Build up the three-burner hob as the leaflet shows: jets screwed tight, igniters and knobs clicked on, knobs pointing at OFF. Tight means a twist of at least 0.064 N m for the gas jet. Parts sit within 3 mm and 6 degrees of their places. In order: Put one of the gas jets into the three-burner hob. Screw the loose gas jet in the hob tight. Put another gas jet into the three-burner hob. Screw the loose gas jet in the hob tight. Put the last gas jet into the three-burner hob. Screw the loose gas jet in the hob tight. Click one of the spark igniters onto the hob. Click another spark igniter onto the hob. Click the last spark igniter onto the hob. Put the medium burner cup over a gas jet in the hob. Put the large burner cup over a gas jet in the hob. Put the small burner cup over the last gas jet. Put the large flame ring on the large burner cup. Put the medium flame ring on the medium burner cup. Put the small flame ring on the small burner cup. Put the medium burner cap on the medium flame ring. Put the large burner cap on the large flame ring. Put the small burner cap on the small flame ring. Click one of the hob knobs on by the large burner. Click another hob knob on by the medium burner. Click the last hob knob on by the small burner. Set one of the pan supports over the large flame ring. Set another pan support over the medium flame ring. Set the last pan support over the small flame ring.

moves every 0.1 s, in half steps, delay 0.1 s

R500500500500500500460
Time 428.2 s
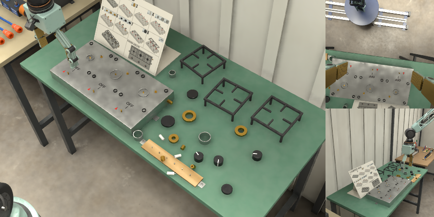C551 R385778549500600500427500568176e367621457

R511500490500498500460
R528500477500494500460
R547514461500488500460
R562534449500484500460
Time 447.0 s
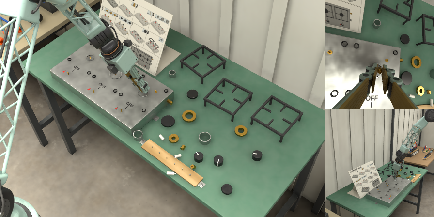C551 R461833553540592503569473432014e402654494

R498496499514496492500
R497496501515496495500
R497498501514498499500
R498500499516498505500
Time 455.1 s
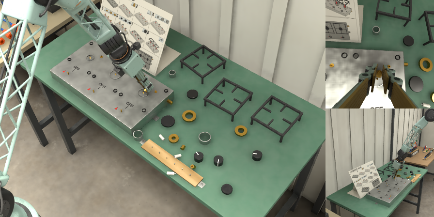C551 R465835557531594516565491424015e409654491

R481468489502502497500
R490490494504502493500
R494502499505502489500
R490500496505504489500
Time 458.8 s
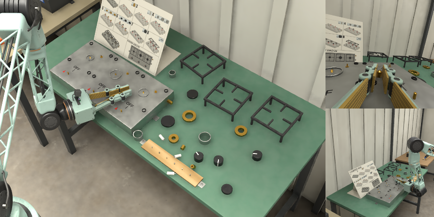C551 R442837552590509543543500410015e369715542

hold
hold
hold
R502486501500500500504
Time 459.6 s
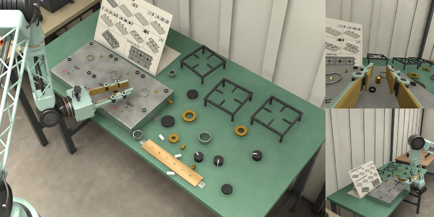C551 R443832552590511543543501410040e369707539

R503496499495504539500
R503498499494504541500
R501500503493504542500
R503498502493504542500
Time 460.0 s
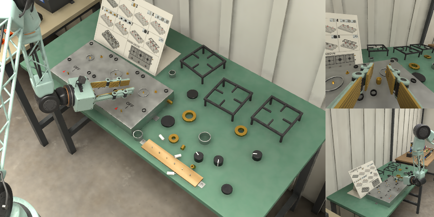C551 R443831552585534540540509409040e373684527

R502496501493506542500
R502498501493506542500
R503500502493506542500
R504498500493508542500
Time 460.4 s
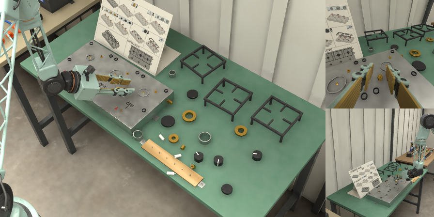C551 R444831553574558534532515406040e379664512

R504498500492510544500
R503498499491508541500
R502500501491508537500
R502500501492508533500
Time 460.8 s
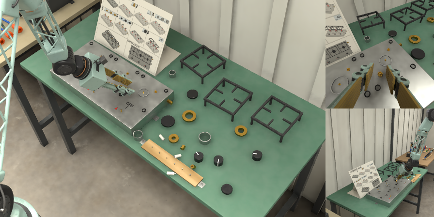C551 R445830553557578526520517404040e386651497

R503498502496506526500
R503500502497504520500
R502502501497504517500
R503500499496504514500
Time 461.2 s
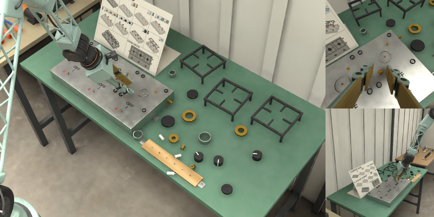C551 R445830553542589519512516402040e392648491

R501500498496504514500
R500500500496504514500
R503500499496504514500
R503500499496504514500
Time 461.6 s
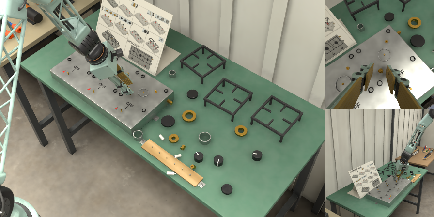C551 R445830553533593515508514401040e396647489

R500502500494504513500
R500502500495504511500
R500502500496504514500
R502500501494506517500
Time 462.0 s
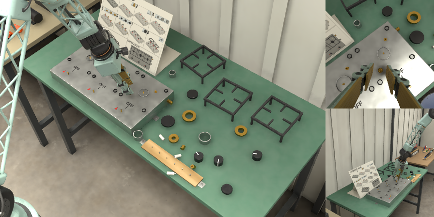C551 R445830553525596511503511401040e399648488

R502502501493506519500
R500502500492506521500
R501504498491508523500
R502506501492510525500
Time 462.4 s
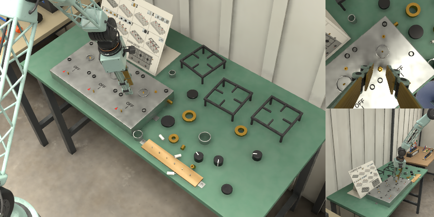C551 R446830553513599505498506400040e404650489

R501506503493508519500
hold
R498502499501500503500
hold
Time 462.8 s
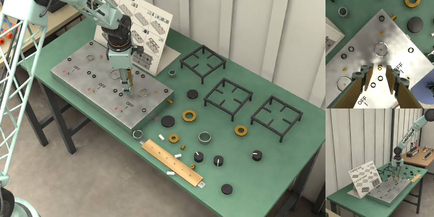C551 R446831554500600499492500400040e410654490

hold
R500500500500500500489
R500510500
R502520501500502500500
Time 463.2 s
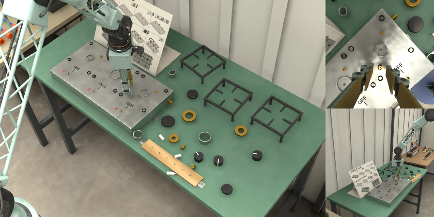C551 R446831553500600500492500400039e410654490

R502522501
R501518498
hold
hold
